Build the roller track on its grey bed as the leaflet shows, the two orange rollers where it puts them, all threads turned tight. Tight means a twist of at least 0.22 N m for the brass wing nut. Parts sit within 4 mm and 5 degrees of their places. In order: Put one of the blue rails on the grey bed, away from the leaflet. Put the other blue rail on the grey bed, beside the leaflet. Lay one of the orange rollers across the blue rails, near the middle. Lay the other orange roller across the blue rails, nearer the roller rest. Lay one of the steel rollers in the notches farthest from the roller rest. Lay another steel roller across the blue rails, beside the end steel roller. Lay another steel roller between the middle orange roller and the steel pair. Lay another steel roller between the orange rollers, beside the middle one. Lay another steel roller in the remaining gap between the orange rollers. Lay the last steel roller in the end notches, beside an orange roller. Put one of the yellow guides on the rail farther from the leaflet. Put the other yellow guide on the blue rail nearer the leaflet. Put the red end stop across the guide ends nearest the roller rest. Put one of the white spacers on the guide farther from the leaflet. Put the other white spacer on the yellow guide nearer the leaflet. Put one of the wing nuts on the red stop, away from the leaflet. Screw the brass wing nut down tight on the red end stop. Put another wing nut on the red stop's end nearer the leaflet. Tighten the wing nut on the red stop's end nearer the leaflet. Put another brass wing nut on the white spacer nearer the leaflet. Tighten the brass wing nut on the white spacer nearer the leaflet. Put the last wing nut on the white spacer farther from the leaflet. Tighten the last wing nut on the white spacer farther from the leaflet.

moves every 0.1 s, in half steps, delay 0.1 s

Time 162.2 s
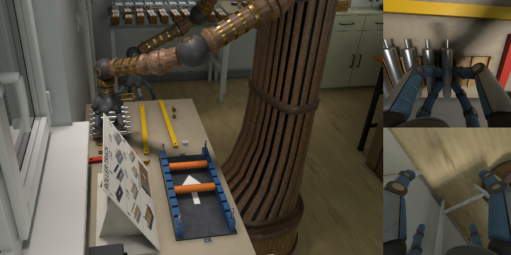C531 R429778778500600500544500410195t500390679i609500679m500609679r391500679e518658803 L419738628500600500583500444040t500531678i529500677m500471677r471500677e506629583

hold
hold
Lm499498501
Lt500498500i498500500m499502500r502500500
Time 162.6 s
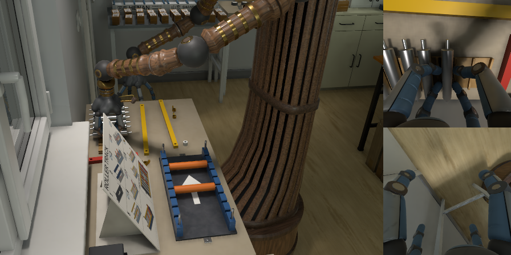C531 R429778778500600500544500410195t500390679i609500679m500609679r391500679e518658803 L419739628500600500583500444044t500532679i531500678m500468679r469500679e506629584

Lt500496500i496500500m500504500r504500500
L503504500r505500500
L503506500t500499500i499500500m500501500r501500500
L504508499t500496498i493500497m499507497r507499497
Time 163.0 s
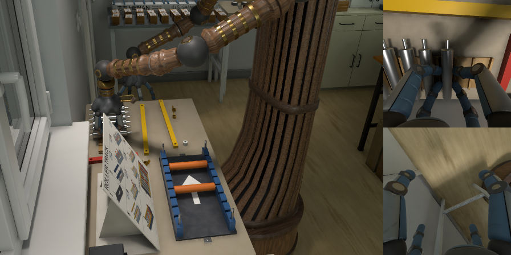C531 R429778778500600500544500410195t500390679i609500679m500609679r391500679e517658803 L419739628500600500583500444040t500530679i530500679m501470679r470501679e506629584

Lt500491495i486500493m499514493r513499493
Lt500489494i483500491m499517491r517499491
Li485502493r515499493
L503502500t500491496i488504495m497513494r512497495
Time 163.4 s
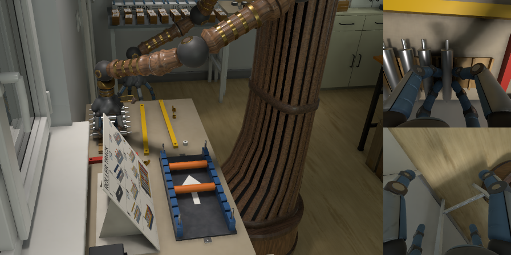C531 R429779778500600500544500410195t500390679i609500679m500609679r391500679e517658803 L419739628500600500583500444034t500528677i526497676m503474677r475502676e506630584

L503500500i489505495m496512495r511496495
hold
L503498500i488506495m495511495r511495495
L503496500
L503494500i488507495m494511495r511494495e494492505
L506490501
L515478493i488509494r511493495
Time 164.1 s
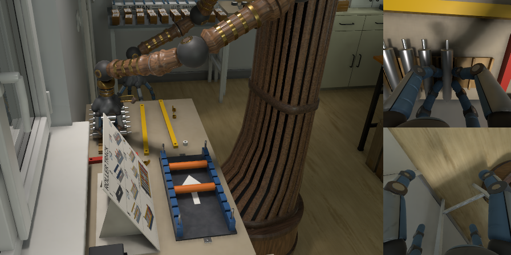C531 R428779778500600500544500410195t500390679i609500679m500609679r391500679e518658803 L419739628500600500583500444033t500528677i525497677m503475677r475503677e505629583

L529464485
L547448476
L564440468i488510493m493511494r511492494
L575436463e538476415
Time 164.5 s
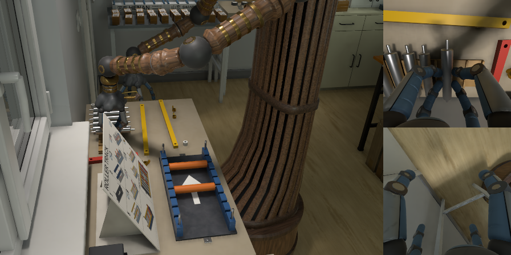C531 R428779778500600500544500410195t500390679i609500679m500609679r391500679e518658803 L426730625499600500583501444033t500528677i525498677m503475677r475502677e512626568

L579438459e541470415
L579442452
L579450445i488511494m492511495
L577458436
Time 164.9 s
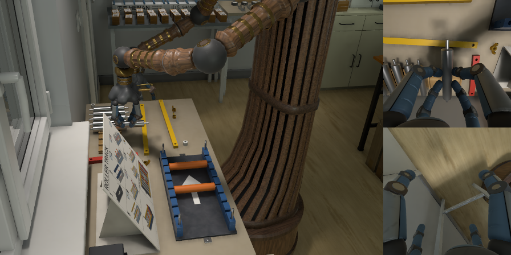C531 R429779778500600500544500410195t500390679i609500679m500609679r391500679e518659803 L441719617498600500583501444033t500528677i526498677m503475677r475502677e520621553

L576468429m491511495r511491495e563482431
L573476421e566478434
L569484416e572484440
L567490413t501491495m490511494r511490494e574488445
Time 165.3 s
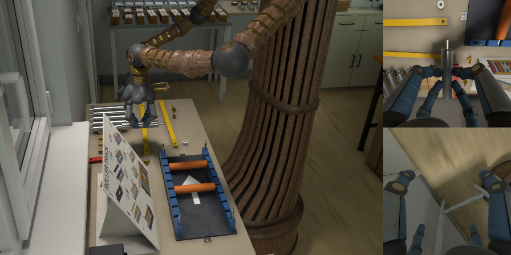C531 R429778778500600500544500410195t500390679i609500679m500609679r391500679e518659803 L457712602499600500583501444033t500528677i526498677m502475677r475502677e535617536

L566494412e575486450
L563498411e576486454
L562500410e577484459
L562500410t501491496r512489494e578484463
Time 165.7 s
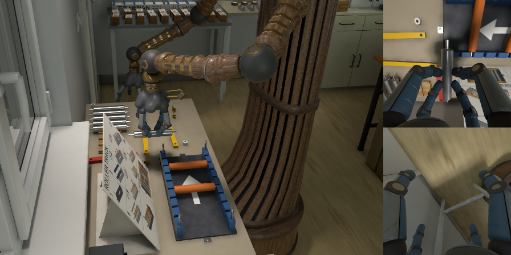C531 R429778778500600500544500410195t500390679i609500679m500609679r391500679e517659803 L470711583499600500583501444033t500528677i526498677m502475677r475502677e554614524

L560498408e578482467
L560500411e576482471
L560500411t501491496m489511494e575482475
L562500410499502498500e577482479
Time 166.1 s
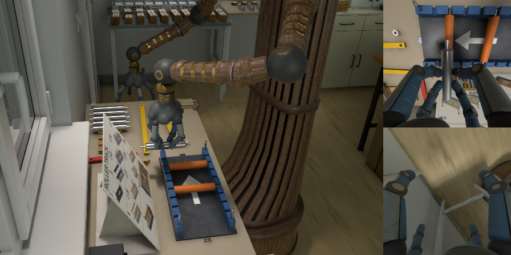C531 R429778778500600500544500410195t500390679i609500679m500609679r391500679e517659803 L485711561499600500583501444033t500528677i526498677m502475677r475502677e577610515

L562500410e575482483
L560500411e570480486
L560502411e565480490
L557504410e565482493
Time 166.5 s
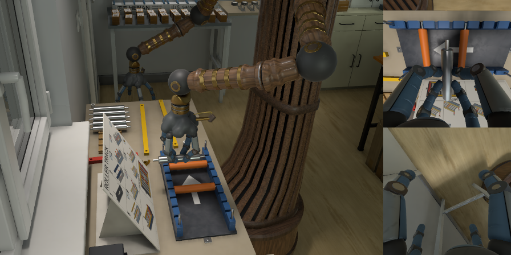C531 R429778778500600500544500410195t500390679i609500679m500609679r391500679e517659803 L496712544500600500582500443033t500528677i526498677m502475677r475502677e590606513

L554508410e560488496
L552514407e553494500
L546520406e541496501
L539530410e525506503
